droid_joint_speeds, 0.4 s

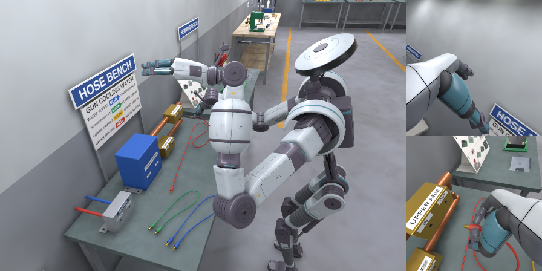R joints 61 14 -33 105 3 -114 117, 791 -87 195, 46 35 -82, 24 -93 -27, 2, tips 25 42 133, 27 72 136, 9 56 79. L joints 72 65 8 130 33 -92 94, 569 493 754, 95 -16 -29, -27 -87 -41, 119, tips 21 14 152, 30 -130 154, 6 -130 154. Torso joints 508. Base. Camera 53 1179 1058, 39 -73 -57, -89 -45 -4

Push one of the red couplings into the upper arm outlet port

[0.13, -0.04, 0.09, -0.40, -0.04, 0.11, 0.07, 1.00, 0.000, 0.000, 0.000, 0.000, 0.000, 0.000, 0.000, 0.000, 0.000, -0.02, 0.00, 0.01, 0.00, 0.00, 0.00, 0.00, 0.00, 0.000, 0.000, 0.000, 0.000, 0.000, 0.000, 0.000, 0.000, 0.000, 0.002, 0.000, 0.000, 0.000]
